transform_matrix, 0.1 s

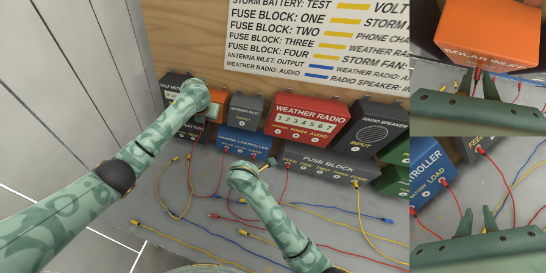R 406 -193 915, 38 -44 -82, -76 -65 0, 23. L 613 -9 1049, 52 -17 -84, -32 -95 -1, 23. Base. Head 0 47. Camera 115 0 1476, 68 0 -74, 0 -100 0
right matrix: 0.527 -0.762 0.376 0.406 -0.623 -0.647 -0.440 -0.193 0.579 -0.002 -0.816 0.915; gripper: 0.023
left matrix: 0.789 -0.323 0.523 0.613 -0.275 -0.946 -0.169 -0.009 0.550 -0.010 -0.835 1.049; gripper: 0.023
base: 0.000 0.000 0.000
head: 0.000 0.826

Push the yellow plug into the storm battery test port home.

right matrix: 0.527 -0.762 0.376 0.406 -0.623 -0.647 -0.440 -0.193 0.579 -0.002 -0.815 0.915
left matrix: 0.789 -0.323 0.523 0.605 -0.275 -0.946 -0.170 -0.006 0.550 -0.010 -0.835 1.056
